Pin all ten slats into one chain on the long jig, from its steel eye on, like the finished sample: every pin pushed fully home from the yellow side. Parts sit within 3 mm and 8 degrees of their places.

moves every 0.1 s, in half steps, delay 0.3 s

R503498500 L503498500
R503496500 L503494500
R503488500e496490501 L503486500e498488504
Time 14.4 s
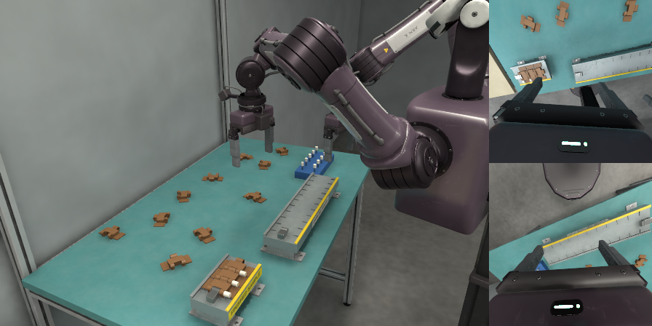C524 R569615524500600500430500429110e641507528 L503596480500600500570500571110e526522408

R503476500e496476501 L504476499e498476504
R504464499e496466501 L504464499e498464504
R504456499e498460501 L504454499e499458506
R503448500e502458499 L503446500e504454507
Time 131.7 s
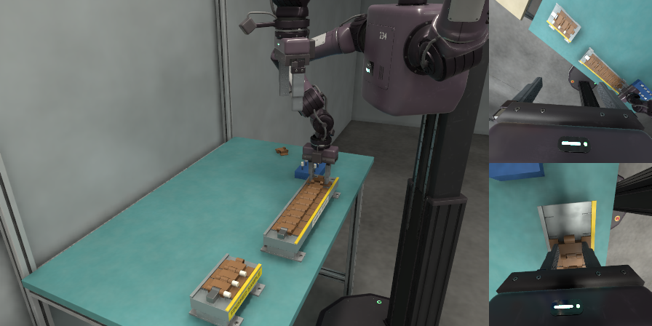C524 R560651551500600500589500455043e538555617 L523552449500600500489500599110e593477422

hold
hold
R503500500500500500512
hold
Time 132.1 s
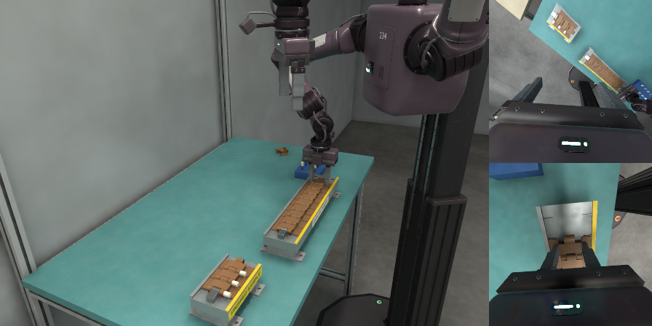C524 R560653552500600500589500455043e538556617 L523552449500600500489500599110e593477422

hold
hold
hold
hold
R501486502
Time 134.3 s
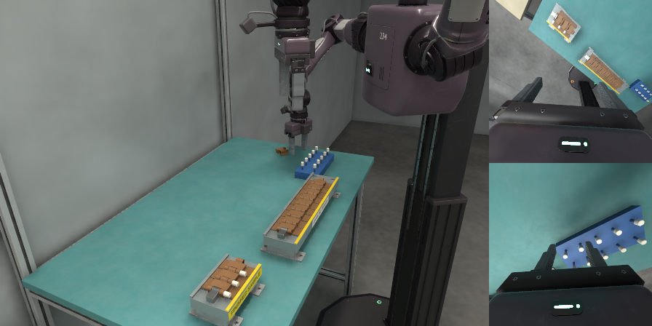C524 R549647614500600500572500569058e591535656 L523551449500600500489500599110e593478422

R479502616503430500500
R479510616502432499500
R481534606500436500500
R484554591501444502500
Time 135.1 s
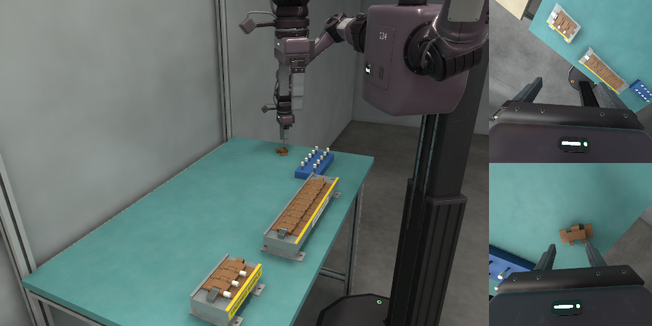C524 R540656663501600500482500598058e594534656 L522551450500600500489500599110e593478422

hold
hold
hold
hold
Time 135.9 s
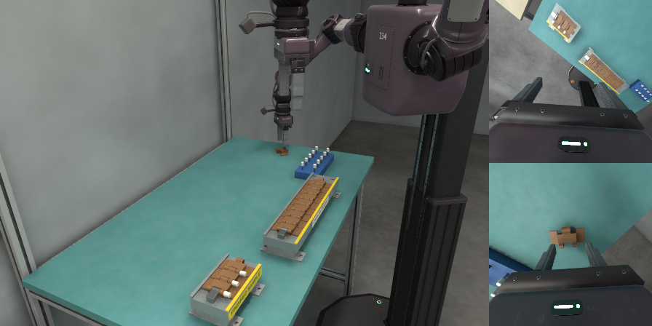C524 R539658667500600500474500597058e591535656 L522551450500600500489500599110e593478422

hold
hold
R497516490500498500500
R494532484500496500500
R495536488
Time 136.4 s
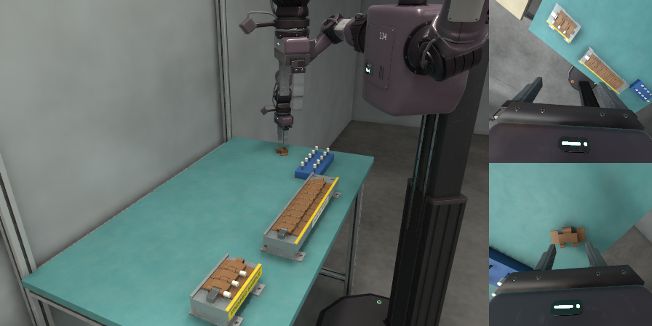C524 R539658666500600500474500597058e591535656 L523551449500600500489500599110e593478422

R499534496
R502524499
R504514499501500502472
R503504497
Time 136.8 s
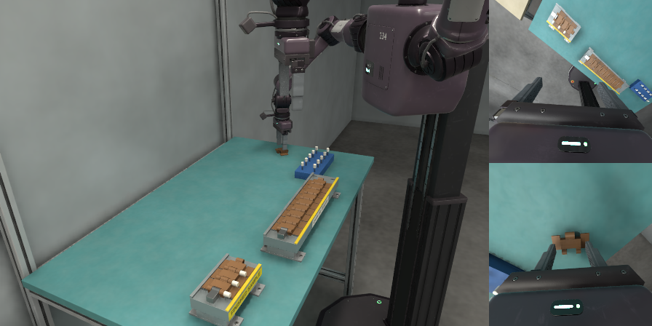C524 R538664664500600500473500596058e586537655 L522551450500600500489500599110e593478422

R500500497500500500500
hold
R502498499
hold
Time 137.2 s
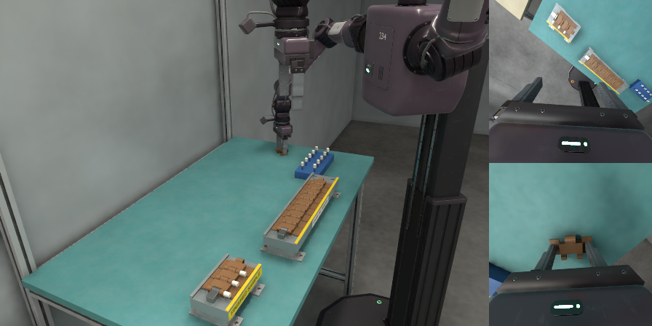C524 R538668664500600500473500596052e584538655 L522551450500600500489500599110e593478422

hold
hold
R502490499
R503476497
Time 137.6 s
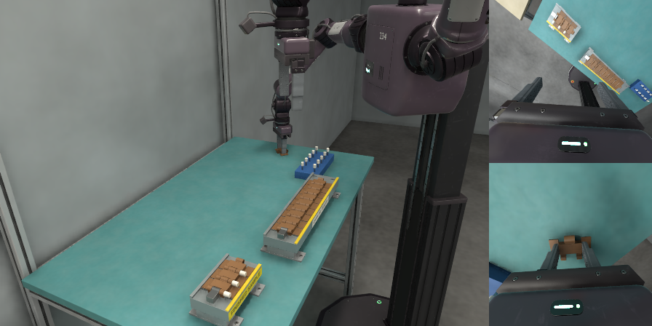C524 R538668664500600500473500596043e583538655 L522552449500600500489500599110e593478422

R503450495500502500500
R506428485500508500500
R512418464500522500500
R519420441500536500500e561488504
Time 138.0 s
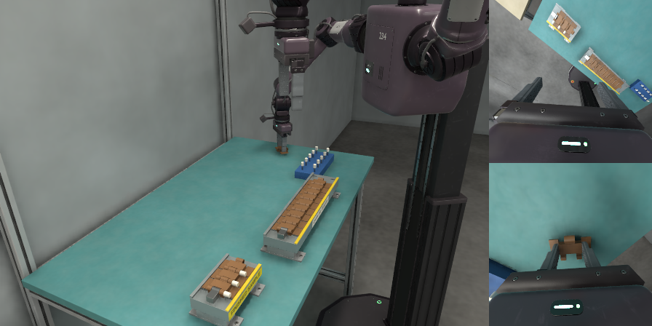C524 R538664664500600500473500596043e585538655 L522552450500600500489500599110e593478422

R524440416499552498500e551496502 Le497502505
R529464396499566498500e528500500
R531484386499572498500e510500500
R533496382499574498500e494504499
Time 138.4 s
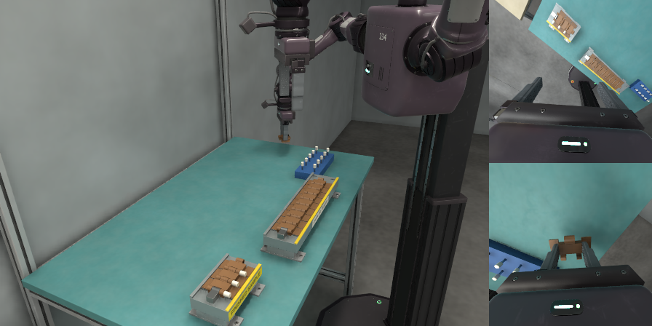C524 R541647654499600500494500600043e599533657 L523552449500600500489500599110e593478422

R533500380500576500500
R534500381500576500500
R534498381499576498500
R533498382499576498500
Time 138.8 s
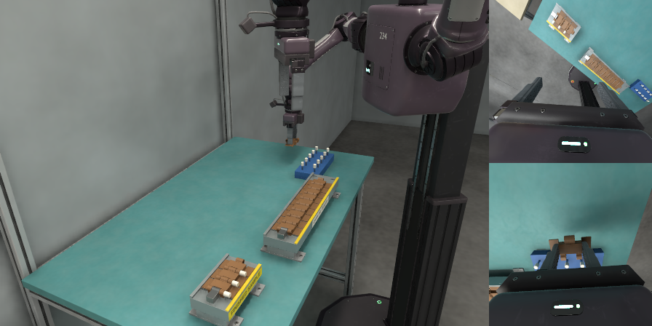C524 R546644632500600500541500591043e603533657 L522551449500600500489500599110e593477422

R534498387500574500500
R532498388500572500500
R532498391499570498500
R530500395500568500500
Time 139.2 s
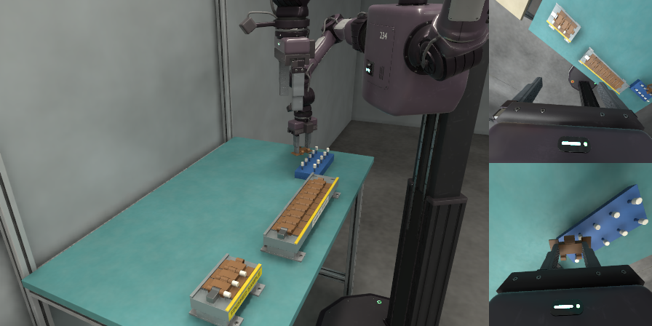C524 R554645603500600500588499547043e591535656 L523551449500600500489500599110e593477422

R530500401500566500500e379536429
R530498401500564500500
R524498413500558500500
R521498431499546498500
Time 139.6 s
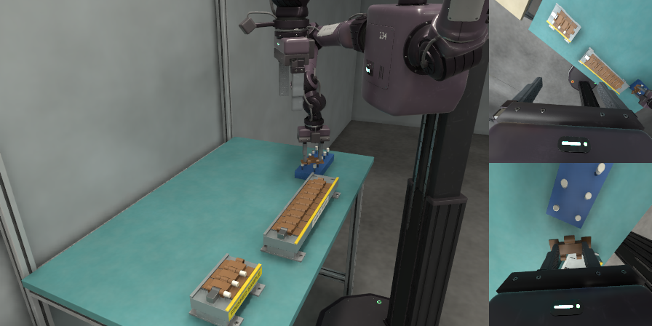C524 R560645579500600500600500496043e566541648 L522552449500600500489500599110e593477422

R514500457499530498500
R510504481500514500500
R503506495
R500510500498502501500
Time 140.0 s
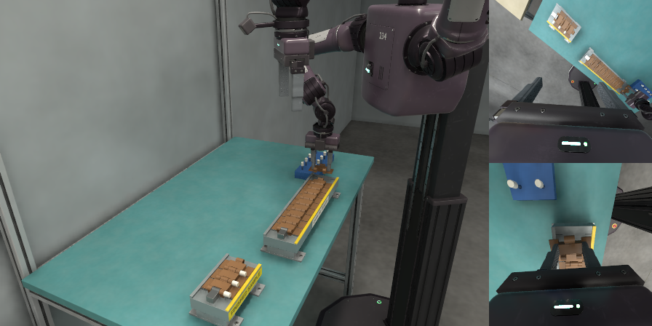C524 R564644561501600500591499459043e546550630 L522552449500600500489500599110e593477422

R501512502
R501508502
R503504500
hold
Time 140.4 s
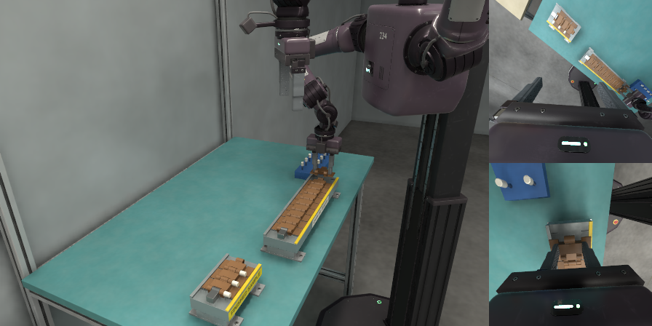C524 R564646560500600500589500455043e544552627 L523552449500600500489500599110e594477422

hold
hold
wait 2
R500500503
hold
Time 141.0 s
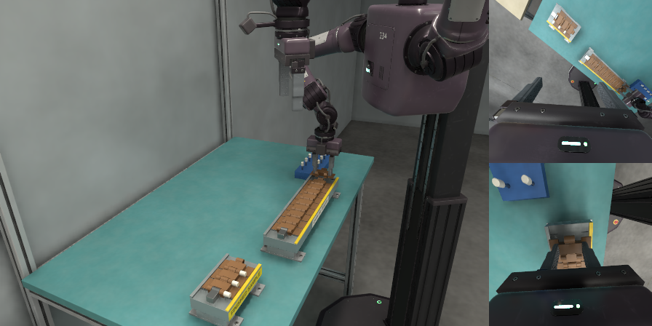C524 R565647560500600500589500455043e544553627 L523552449500600500489500599110e593477422

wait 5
R503500500
hold
R504504499
R504508499
R503510500
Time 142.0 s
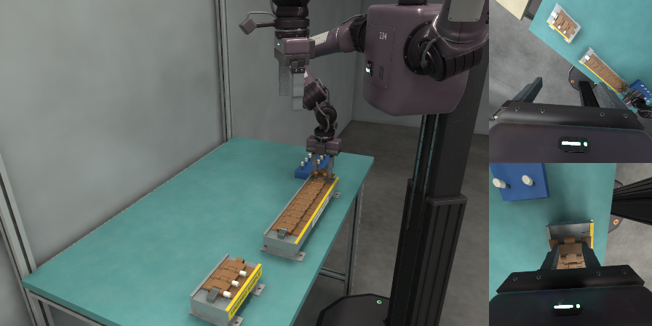C524 R564648560500600500589500455043e544553628 L522552449500600500489500599110e593477422

R501510502
R503510500
R503510500
R501510502
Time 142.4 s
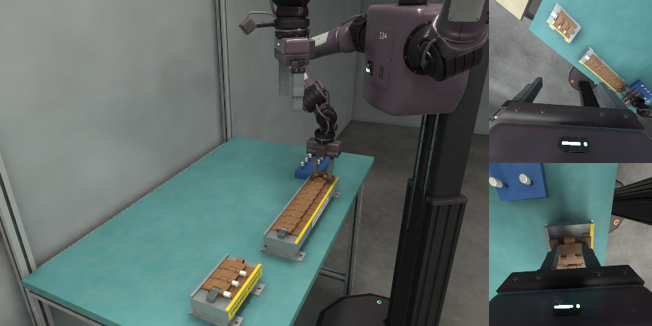C524 R565649560500600500589500455043e545554627 L523552449500600500489500599110e593477422

R501508502
R503506500500502500500
R503504500
hold
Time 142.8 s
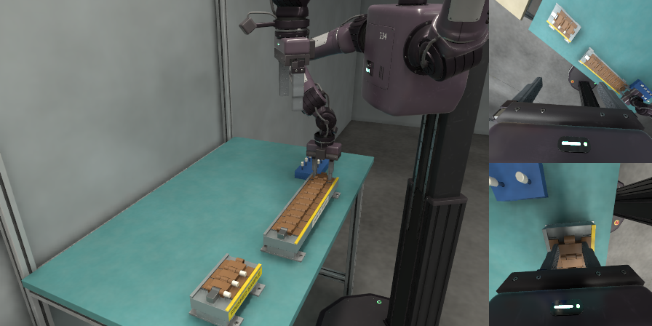C524 R565652560500600500589500455043e545555627 L523552449500600500489500599110e593477422

hold
R503500500500500500512
hold
hold
hold
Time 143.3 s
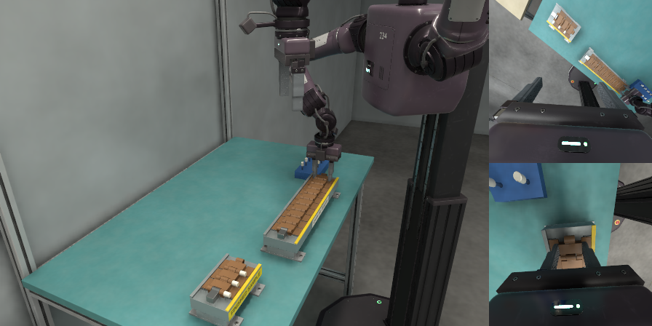C524 R565653560500600500589500454043e545556627 L523552449500600500489500599110e593477422

hold
hold
hold
R500498500
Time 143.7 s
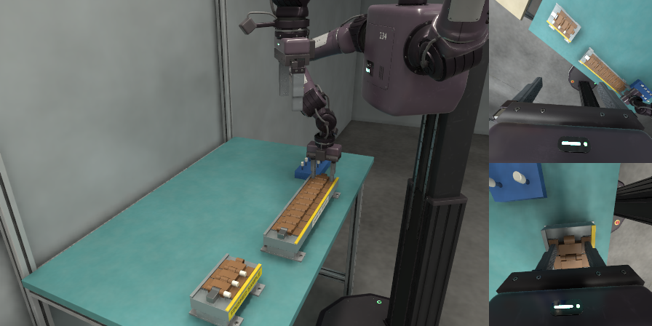C524 R565653560500600500589500454055e545556627 L523552449500600500489500599110e593477422

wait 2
R503496500
R503482500e492486496
R503466500
R503452500
R501450502
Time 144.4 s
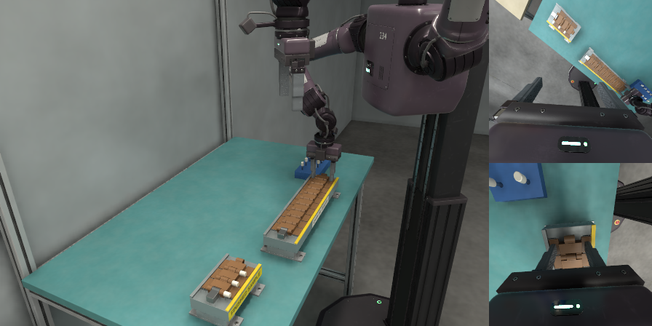C524 R565652560500600500589500454055e545556627 L522552449500600500489500599110e593477422

R501468502
hold
hold
hold
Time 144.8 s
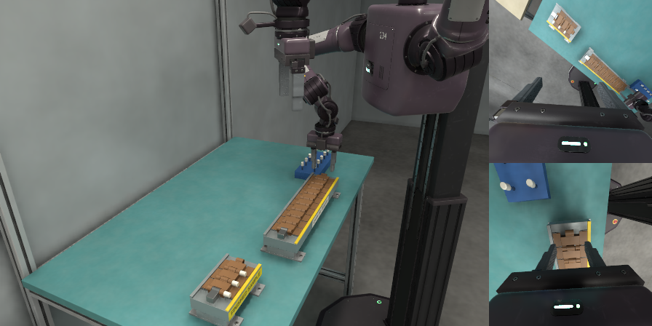C524 R565642560500600500589500454055e544551627 L523552449500600500489500599110e593477422

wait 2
B497504496
B493512489
B488521481
B483529474
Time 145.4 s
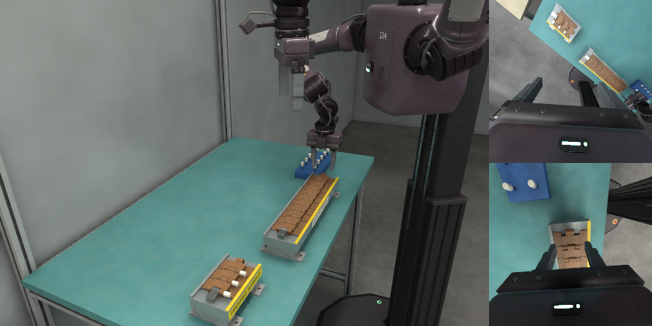C524 R565642560500600500589500454055e543550627 L522552449500600500489500599110e593477422

B478537468
B475543462
B472548457
B470552453
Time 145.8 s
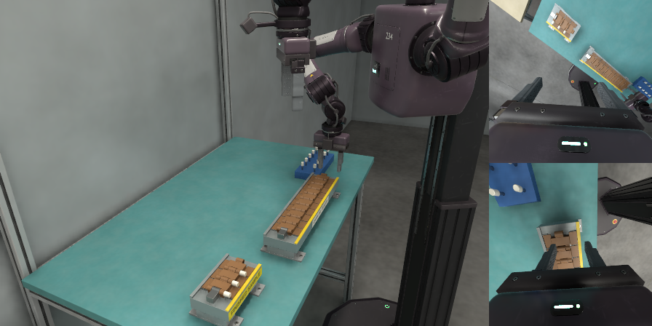C524 R572642556500600500586499449055e555550623 L524551448500600500494500600110e594477416

B469555451
B468557449
B468558449
B468557450
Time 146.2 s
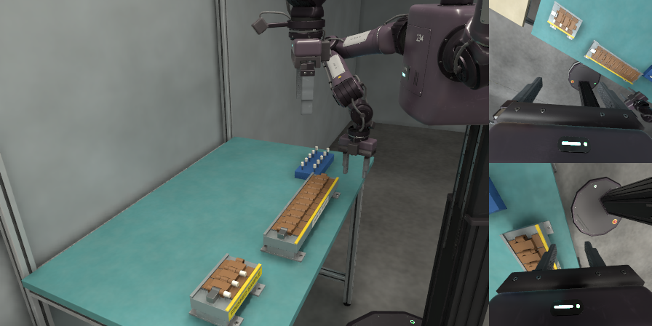C524 R591642542500600500579500439055e582550612 L529551441500600500507500600110e593477401

B469554452
B471550455
B474545459
B478539464
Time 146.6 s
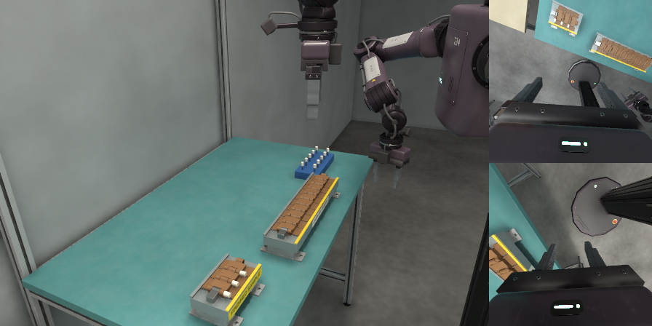C524 R610642523500600500568500427055e612550593 L533551432500600500523500597110e590477383

B481533470
B485525477
B490517485
B495508493
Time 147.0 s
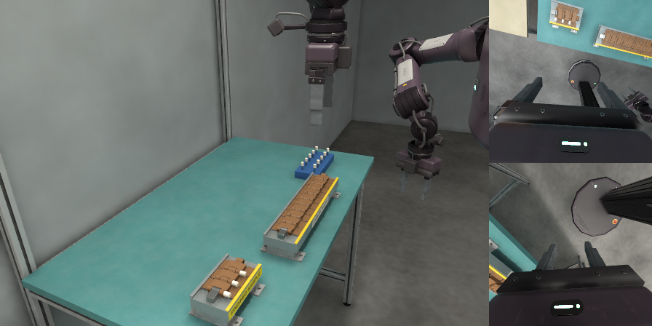C524 R623642505500600500558500419055e634550575 L535552425500600500535500594110e585477369

hold
hold
hold
hold
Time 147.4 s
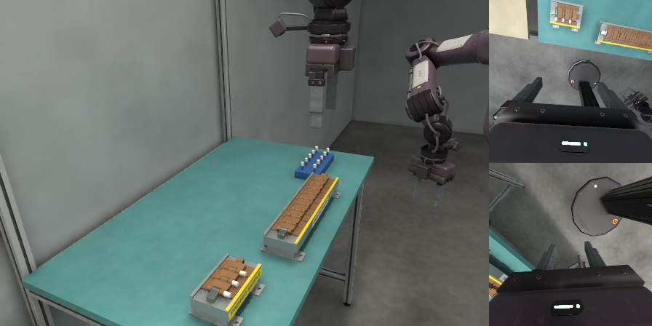C524 R627642497500600500554500416055e643550566 L535552422500600500540500592110e583477364

hold
hold
hold
hold
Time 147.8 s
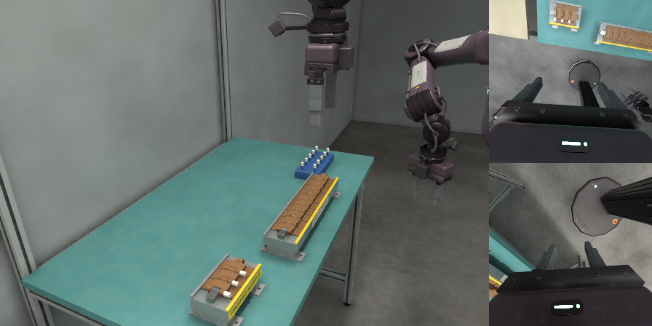C524 R627642498500600500554500416055e642550567 L535552424500600500540500592110e583477364

hold
R501500502500500500472
R500500503500498500500
R496498511503494500500
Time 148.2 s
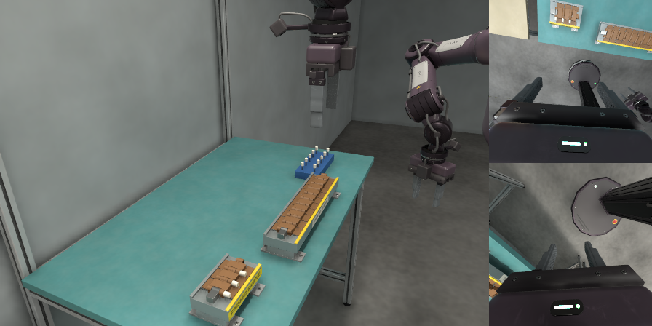C524 R627642497500600500554500416055e642550566 L535552422500600500540500592110e583477364

R483498532509486498500
R468500555515478496500e483470501
R453500578520468496500e475456498
R440498594525460495500e476456499
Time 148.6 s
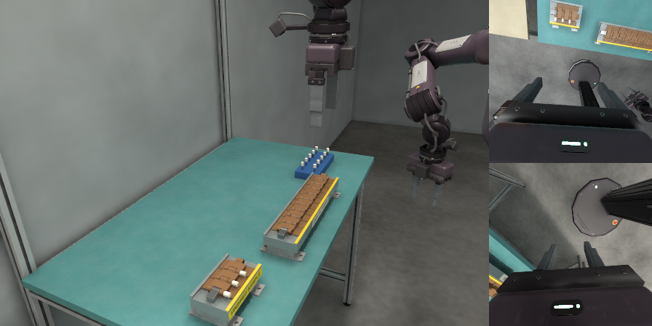C524 R627642499500600501556500417045e643550567 L535552423500600500540500592110e583477364

R435496603526458494500e473450496
R434496606526456494500e478454495
R434496606526454494500
R434496606527456496500
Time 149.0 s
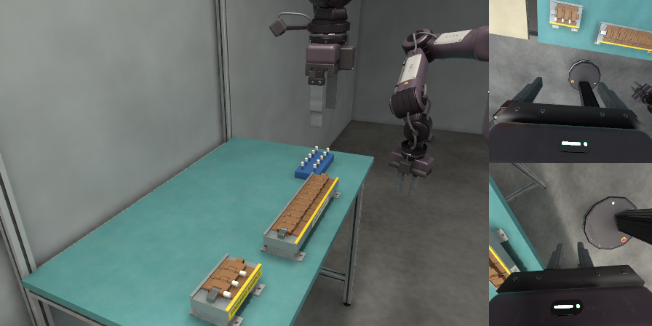C524 R616642515502599515574509433027e639542567 L535552423500600500540500592110e583477364

R433496604527456496500
R432498606527454496500
R430498604527454496500
R432504603527456496500e511514504
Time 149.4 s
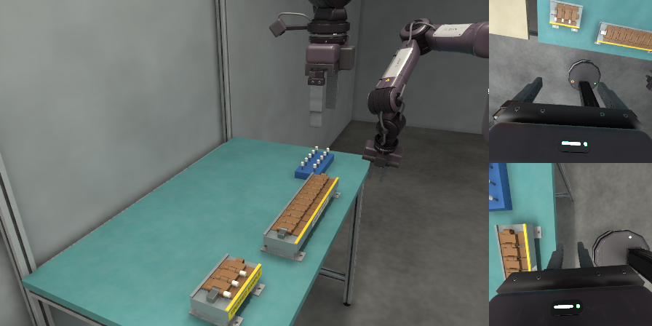C524 R601642540498594535592515465027e636535566 L535552423500600500540500592110e583477363

R429524603527456496500e521544506
R431544601526456494500e515548506
R434534599527456496500e511532504
R437514593526456497500e511520501
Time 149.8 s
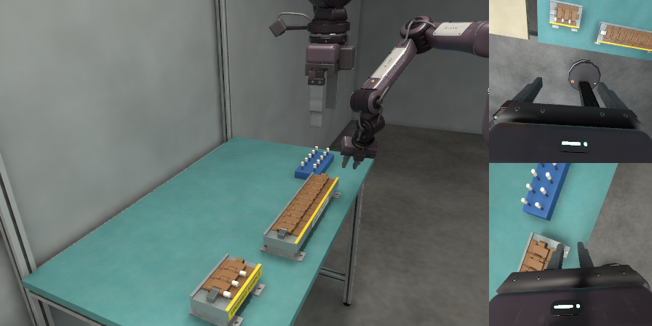C524 R587641560489586549599514497027e637534567 L535552423500600500540500592110e583477363

R449502576520464496500e513516503
R462496555514474499500e513516503
R477496529508484501500e508514501
R493498511504492502500e506508501
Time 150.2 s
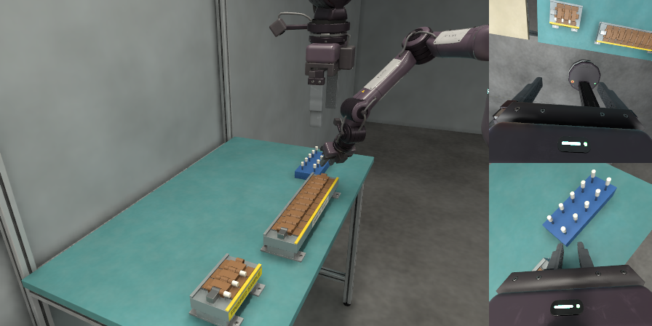C524 R570649586473575560593504536027e640542567 L535551423500600500540500592110e583477363

R498500501e502510499
hold
hold
R503498497
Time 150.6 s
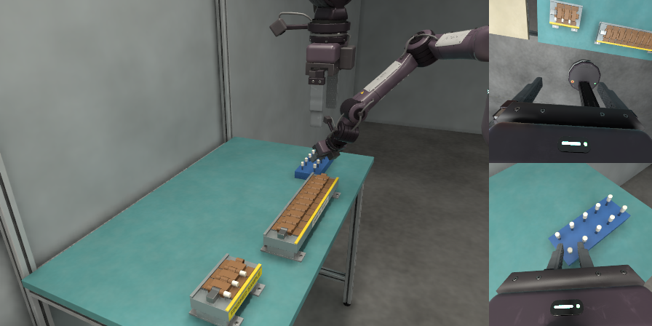C524 R565648594466571562588500548027e643544568 L535551423500600500540500592110e583477363

hold
hold
hold
hold
hold
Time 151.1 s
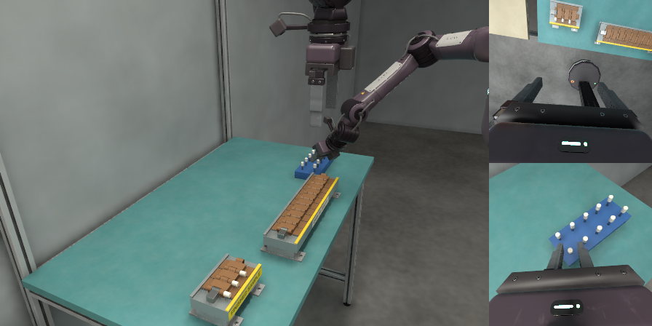C524 R564649594466571562587500548027e643544568 L535552423500600500540500592110e583477363

hold
hold
hold
R502498496
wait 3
R502502499
R502506499
R502516496
R502524496
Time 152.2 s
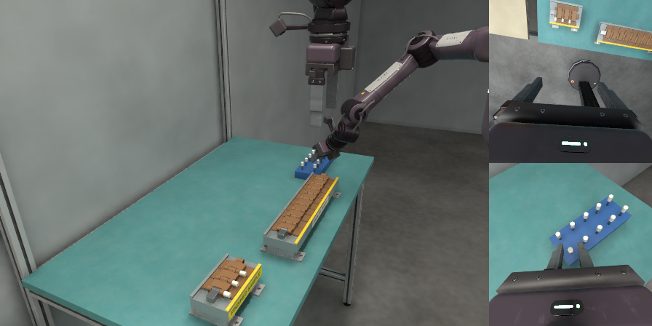C524 R564649594466571562588500548027e643544568 L535552423500600500540500592110e583477363

R502526496
R502522496500500500473
R501514494
R502504499
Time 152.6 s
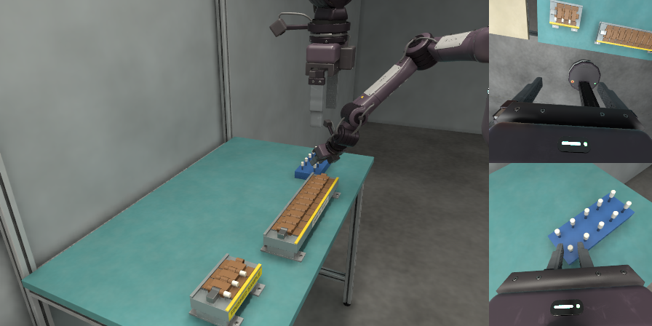C524 R564652594466571562587500548027e642546567 L535552423500600500540500592110e583477363

hold
hold
R502498499
hold
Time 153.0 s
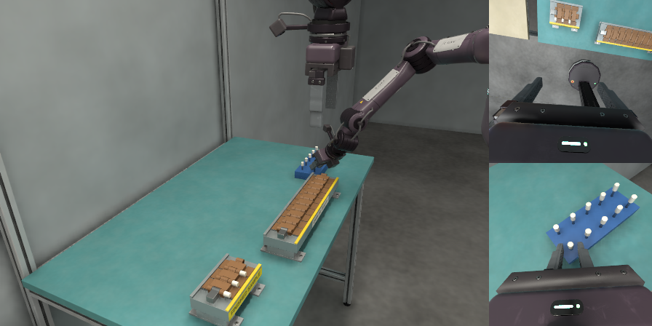C524 R564656593466571562588500548021e640548566 L535552423500600500540500592110e583477363

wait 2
R502490499
R502476499
R502450499
R502428499
